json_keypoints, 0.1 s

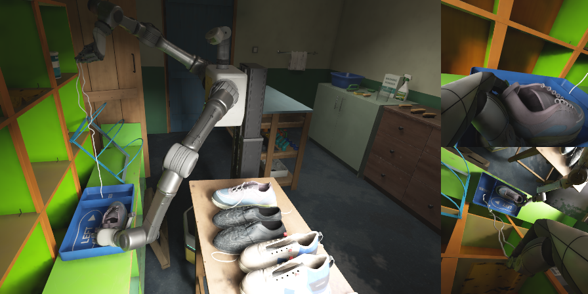R 694 135 724, 91 5 -41, -38 49 -79, 0, tips 18 48 134, 18 57 136, 7 49 68, -11 47 60. L 604 424 46, 4 -79 -61, -100 -2 -4, 77, tips 10 -1 133, 27 -94 136, 8 -94 135, -10 -97 132. Base. Camera 333 1328 869, -19 -88 -43, -98 19 5
{"right": {"points": [585.0, 129.0, 773.3, 698.1, 130.3, 732.0, 690.5, 140.1, 716.3], "thumb": [18.1, 47.6, 134.0], "index": [18.1, 57.0, 136.0], "middle": [7.1, 48.7, 67.5], "ring": [-10.7, 47.0, 60.1]}, "left": {"points": [598.9, 518.9, 118.9, 555.8, 422.6, 44.0, 652.5, 424.8, 48.1], "thumb": [10.5, -0.8, 133.4], "index": [26.8, -93.6, 135.9], "middle": [8.2, -93.9, 135.4], "ring": [-10.4, -96.8, 131.6]}, "base": [0.0, 0.0, 0.000]}

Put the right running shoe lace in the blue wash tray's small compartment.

{"right": {"points": [577.6, 135.2, 733.3, 689.5, 129.7, 689.3, 682.3, 140.3, 674.0], "thumb": [23.4, 87.8, 109.5], "index": [27.4, 12.5, 107.4], "middle": [7.1, 48.3, 67.8], "ring": [-10.7, 46.4, 60.4]}, "left": {"points": [598.7, 529.3, 129.0, 557.0, 433.0, 54.2, 651.0, 435.1, 58.2], "thumb": [11.5, -5.8, 133.5], "index": [24.8, -94.6, 134.9], "middle": [7.2, -94.9, 135.4], "ring": [-11.4, -98.4, 131.5]}}
